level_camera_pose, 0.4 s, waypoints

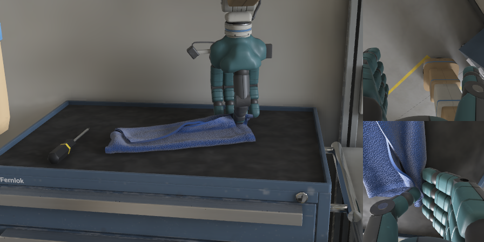R 122 367 1160, 1 100 6, -8 -6 100, 2, tips 0 -19 181, 43 8 185, 14 8 185, -14 8 185, -43 8 185. L -932 309 862, 0 100 0, 83 0 57, 156, tips 0 97 180, 43 -93 183, 14 -93 183, -14 -93 183, -43 -93 183. Camera 407, -1 32 95, 100 3 0
R531592540501600506492494600002t500500500i500500500m500500500r500500500l500500500 L267577465500600500583500557156t500500500i500500500m500500500r500500500l500500500

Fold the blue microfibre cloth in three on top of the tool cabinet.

R531591540501600505492495600000t500532483i500485493m500485493r500485493l500485493 L267577466500600500582500557156
